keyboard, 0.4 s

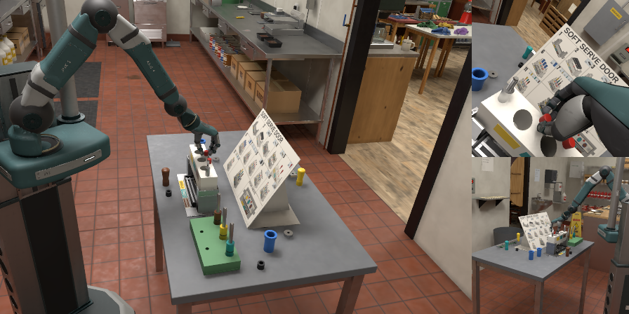R -59 701 1291, 2 100 6, 93 -4 37, 13, tips 15 31 125, 21 61 125, 4 58 125. Base. Camera 1714, 4 49 87, 100 -7 0

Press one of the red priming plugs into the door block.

> z19 thumb 0 -5 0 index 0 7 0 middle 0 8 0
